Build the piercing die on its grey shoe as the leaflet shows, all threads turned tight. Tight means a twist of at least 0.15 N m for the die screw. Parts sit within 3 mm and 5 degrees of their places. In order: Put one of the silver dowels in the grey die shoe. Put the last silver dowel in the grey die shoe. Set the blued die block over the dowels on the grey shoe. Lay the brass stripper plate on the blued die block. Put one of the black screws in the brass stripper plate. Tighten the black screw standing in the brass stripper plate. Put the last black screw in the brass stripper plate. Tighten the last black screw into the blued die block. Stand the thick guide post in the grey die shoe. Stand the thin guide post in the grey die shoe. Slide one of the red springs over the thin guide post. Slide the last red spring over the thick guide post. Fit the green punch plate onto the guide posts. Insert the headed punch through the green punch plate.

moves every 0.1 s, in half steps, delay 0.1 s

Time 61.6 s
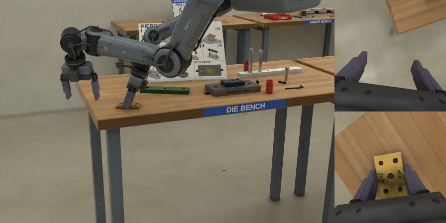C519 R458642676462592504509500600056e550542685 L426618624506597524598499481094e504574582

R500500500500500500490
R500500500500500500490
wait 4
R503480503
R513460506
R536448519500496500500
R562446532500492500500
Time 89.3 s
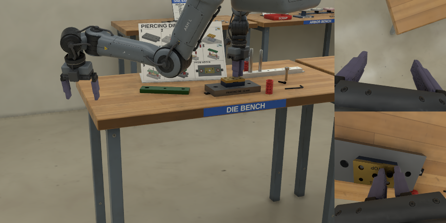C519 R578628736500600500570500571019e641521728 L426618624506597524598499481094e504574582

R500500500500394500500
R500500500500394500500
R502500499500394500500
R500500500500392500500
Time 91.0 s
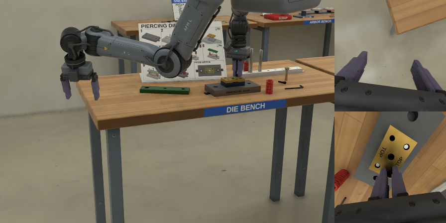C519 R578628736500600500415500552012e639518729 L426618624506597524598499481094e504575582

R502500499500546500500
R502500499500586500500
R500500500500602500500
R500500500500606500500
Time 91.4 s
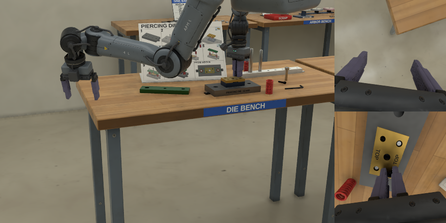C519 R578628736500600500437500578012e639518729 L426618624506597524598499481094e504575582

R500500500501608502500
R500500500500608500500
R500500500500606500500
R500500500502606499500e500500500
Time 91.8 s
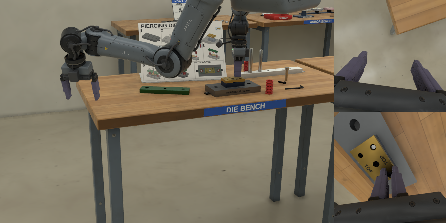C519 R578628736500600500513500599012e640520728 L426618624506597524598499481094e504575582

R500500500502606499500
R500500500500606500500
R501500502500608500500
R501500502502608499500
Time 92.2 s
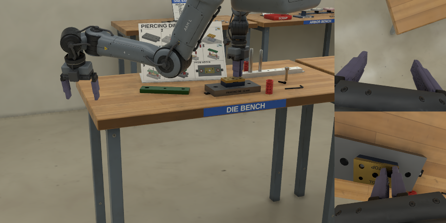C519 R578628736500600500581500559012e641521728 L426618624506597524598499481094e504575582

R501500502502606499500
R501500502500606500500
R501500502500608500500
R503498501502608499500e502500499
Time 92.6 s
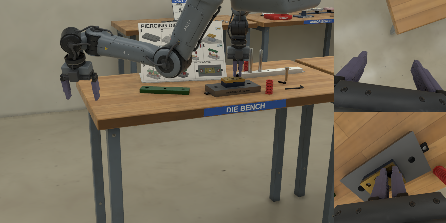C519 R578628736500600500598500482012e641523727 L426618624506597524598499481094e504575582

R503498501502606499500
R503498501500606500500
R503498501500606500500
R503498501500608500500
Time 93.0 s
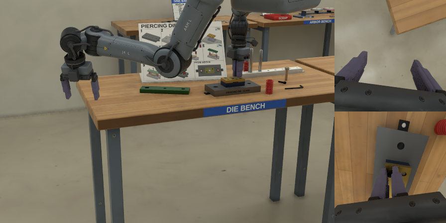C519 R578628736500600500554500416012e642523727 L425618624506597524598499481094e504575582

R503498501500608500500
R503498501502606499500
R502498499502606499500e500500500
R502498499500606500500
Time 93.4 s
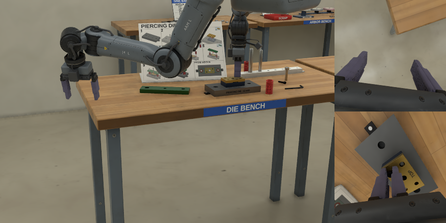C519 R578628736500600500476500403012e643525726 L425618624506597524598499481094e504575582

R502498499500606500500
R502498499500608500500
R502498499500608500500
R502498499500598500510
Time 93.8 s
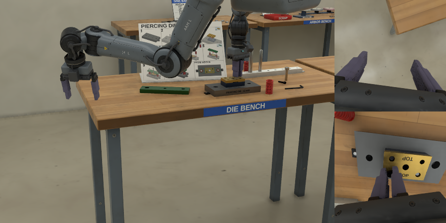C519 R578629736500600500413500451012e643526726 L425618624506597524598499481094e504575582

R502498499500560500508
R502498499500522500500
hold
hold
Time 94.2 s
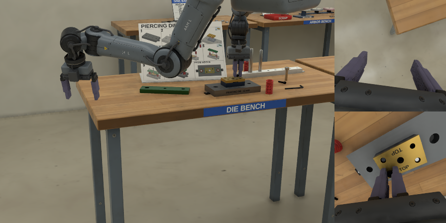C519 R578629736500600500400500497019e643527725 L425618624506597524598499481094e504575582

hold
hold
hold
R500500500500454500500
R500500500500410500500
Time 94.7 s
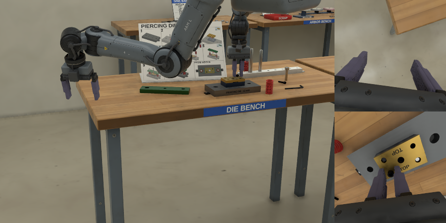C519 R578628736500600500400500497020e643527725 L426618624506597524598499481094e504575582

R500500500500394500500e496488506
R500500500500394500500
R498498501500394500500
R502500499499394498500
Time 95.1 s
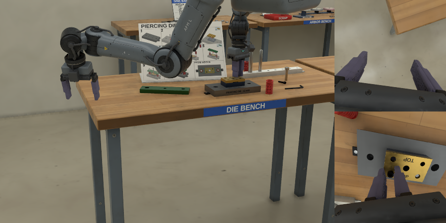C519 R578628736500600501428500430020e643525726 L426618624506597524598499481094e504575582

R502502499499392498500
R498500501500392500500
R498500501500394500500
R502500499500394500500
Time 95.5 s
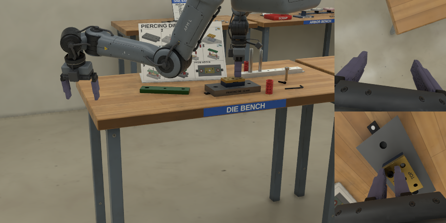C519 R578628736500600500502500400020e642524726 L426618624506597524598499481094e504575582

R500500500500392500500e495490504
R500500500500392500500
R498500501500394500500
R502500499499394498500
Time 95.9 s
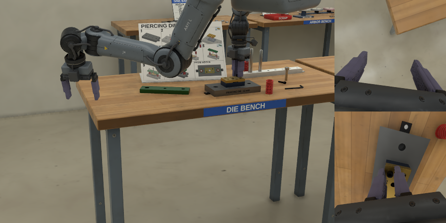C519 R578628736500600500574500433020e642523727 L426618624506597524598499481094e504574582

R500500500499392498500
R498500501500392500500
R500500500500394500500
R502500499500394500500
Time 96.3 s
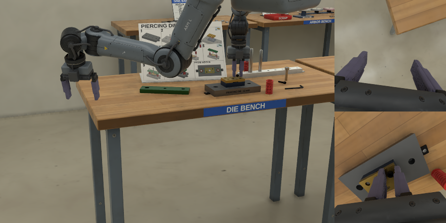C519 R578628736500600500600500508020e641522727 L426618624506597524598499481094e504574582

R500498500500394500500e496486506
R500500500500394500500
R498500501500392500500
R499500498497392499500
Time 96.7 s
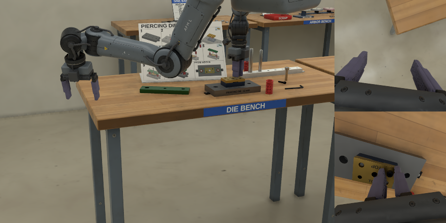C519 R578628736500600501563499578020e640520728 L426618624506597524598499481094e504575582

R500500500497394499500
R501500502500394500500
R502500499500394500500
R500500500500394500500
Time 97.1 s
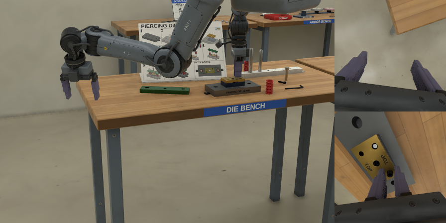C519 R578628736501600500487500599020e640519728 L426618624506597524598499481094e504575582

R498500501500392500500
R500500500500400500500
R500500500500438500500
hold
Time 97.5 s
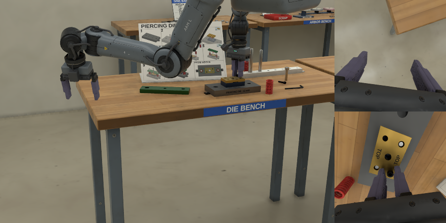C519 R578628736500600501420500560020e640518729 L426618624506597524598499481094e504575582

hold
R500500500500500500480
hold
hold
hold
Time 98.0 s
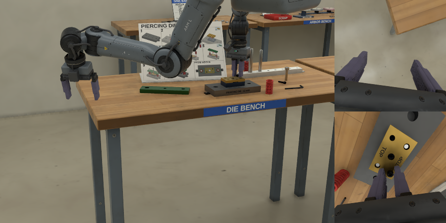C519 R578628736500600501415500552020e640518729 L426618624506597524598499481094e504575582

hold
hold
R499500498500508500500
R499500498500546500500
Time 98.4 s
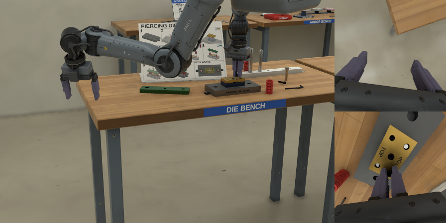C519 R578628736500600501415500553011e640518729 L426618624506597524598499481094e504575582

R499500498500584500500e500500500
R500500500500602500500
R500500500500606500500
R500500500501608502500
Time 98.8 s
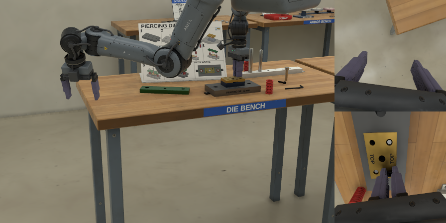C519 R578628736501600500463500593011e639519729 L426618624506597524598499481094e504575582

R500498500501608502500
R500498500500606500500
R500498500500606500500
R500498500500606500500e500500500
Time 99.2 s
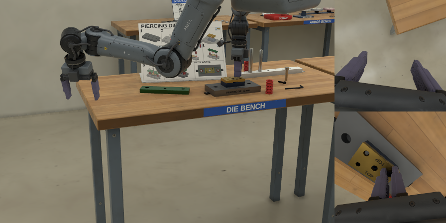C519 R578628736500600500542500591011e640520728 L426618624506597524598499481094e504575582

R500498500500608500500
R501498502502608499500
R501498502502606499500
R501498502500606500500
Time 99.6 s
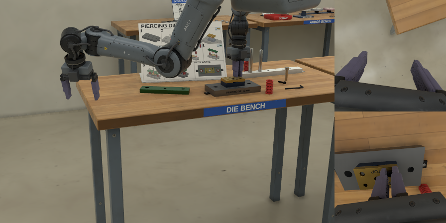C519 R578628735500600500595500532011e641521728 L426618624506597524598499481094e504575582

R501498502500608500500
R501498502502608499500
R503498501502608499500e502500499
R503498501502606499500
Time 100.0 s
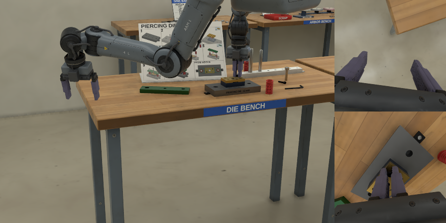C519 R578629735500600500588500453011e641523727 L425618624506597524598499481094e504575582

R503498501500606500500
R503498501500608500500
R503498501500606500500
R503498501502606499500
